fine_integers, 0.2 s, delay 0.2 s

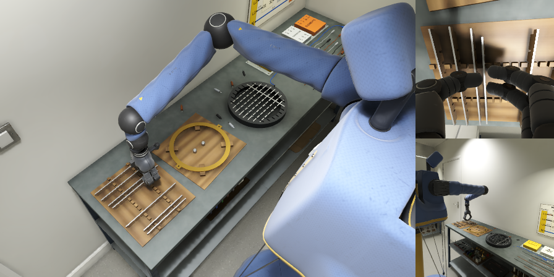R 703 176 74, 7 -1 -100, -99 15 -7, 6, tips 0 -15 159, 15 14 160, -15 14 160. Camera 45 555 1233, 40 -47 -79, -76 -65 0
70329,17630,7400,-20142,23498,-812,636,0,-1527,15904,1517,1366,16021,-1517,1351,15997

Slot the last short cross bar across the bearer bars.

71108,23246,5487,-21336,22288,-866,666,0,-1464,15877,1517,1400,15988,-1517,1431,15987
